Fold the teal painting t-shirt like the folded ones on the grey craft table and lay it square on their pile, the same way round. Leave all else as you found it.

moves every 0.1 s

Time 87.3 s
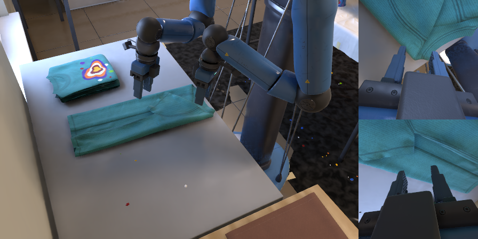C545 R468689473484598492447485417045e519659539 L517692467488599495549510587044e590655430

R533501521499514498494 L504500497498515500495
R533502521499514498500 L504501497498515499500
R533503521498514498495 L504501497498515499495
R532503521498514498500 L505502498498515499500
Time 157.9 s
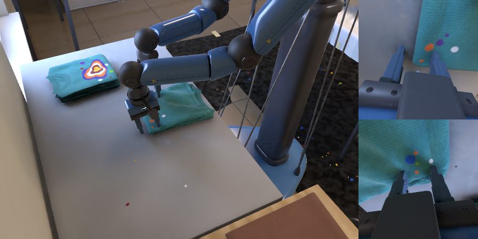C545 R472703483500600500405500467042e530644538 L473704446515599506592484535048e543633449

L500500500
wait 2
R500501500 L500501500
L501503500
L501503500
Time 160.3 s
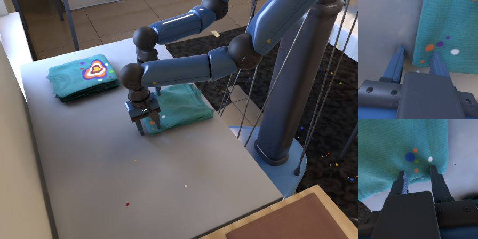C545 R472701483502600501405502468042e529643536 L473706446514599506592485535047e543633449

R488492495503500495500
R484497493503501493500
R482499492504502492500
R483500493504501493500
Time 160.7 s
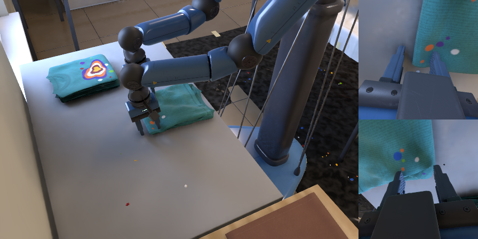C545 R466698480512599506406513470054e519640529 L473706446514599506592485535047e543633449

R490502495502500495500
R496505498
R498509500501501499500
R499513500
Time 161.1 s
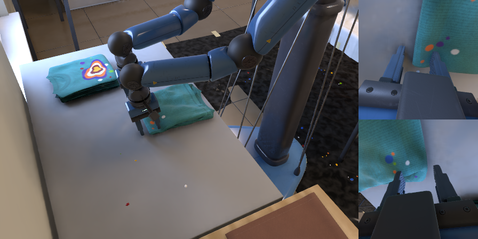C545 R463700479517598508406519471054e514637525 L473706446514599506592485535048e543633449

R499513500500500499500
R500510500
R500505499500500499500
hold
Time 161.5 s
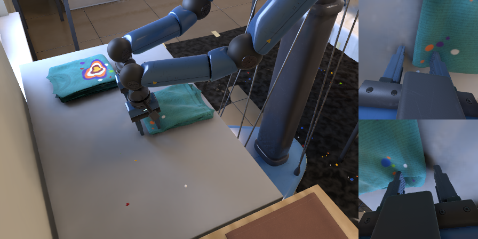C545 R463705479519598509407520471054e513636524 L473706446514599506592485535047e543633449

hold
hold
R500501500
R500502500
R500502500
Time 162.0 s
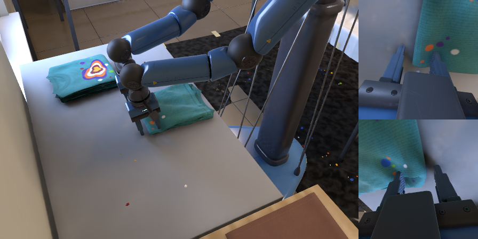C545 R463705479519598509407521471054e512636524 L473706446514599506592485535047e543633449

hold
R500502500
hold
hold
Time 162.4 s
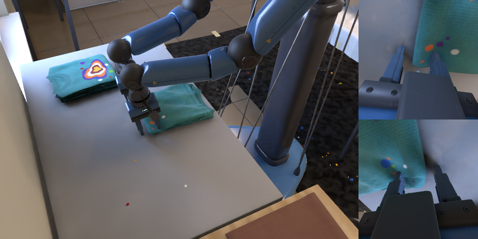C545 R463706479519598509407521471054e512636524 L473706446514599506592485535047e543633449

R500502500
hold
L501504500
R500502500
L501503500
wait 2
R500502500501500500488 L501503500501500500489
hold
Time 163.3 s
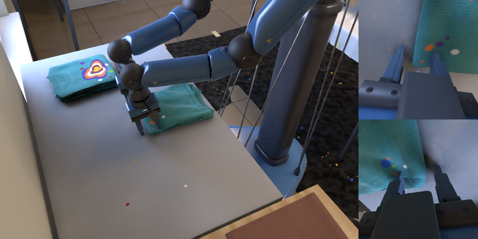C545 R463706479519598509407520471054e512636524 L473706446514599506592485535047e543633449

R500502500500500500500
hold
R500502500
L500503500
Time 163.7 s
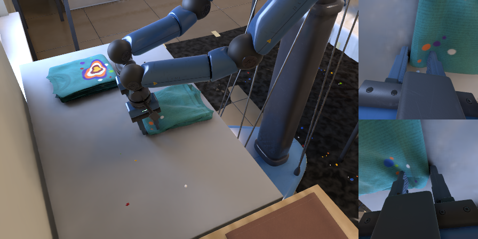C545 R463706479519598509407521471042e512636524 L474706446514599507592484535037e543633449

R500502500500500500489 L500503500500500500488
hold
R499502500500500501497 L500504500
hold
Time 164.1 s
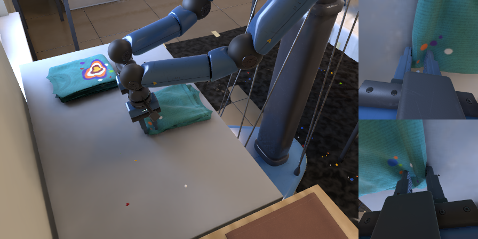C545 R463706479519598509407521471029e513636524 L474706446515599507592484535025e543632449

R499503500500500500490 L500505500499500500490
hold
L500505500
hold
R499503501501500501490 L500504500500500501492
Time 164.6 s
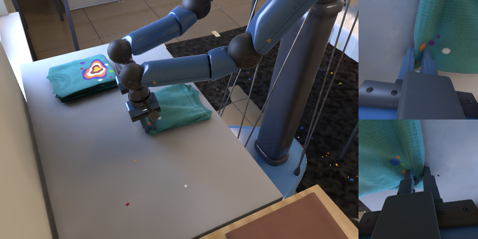C545 R463706479519598508407521471020e512636524 L474706446515599506592484535017e543632449

R499503501501500501490 L500504500500500501492
R500505501500500500494 L500505500500500500495
R500504501500500500494 L500505500500500500494
R500504501501500500494 L500505500500500500494
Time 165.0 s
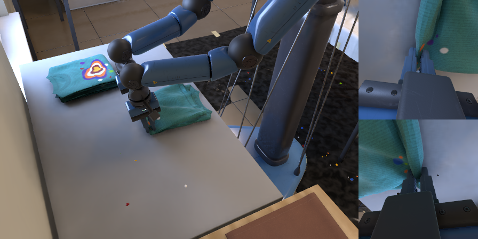C545 R463705479519598508407520471012e512636524 L474706446514599506592484535011e543632449

R500504501
R499503501500500500495
hold
hold
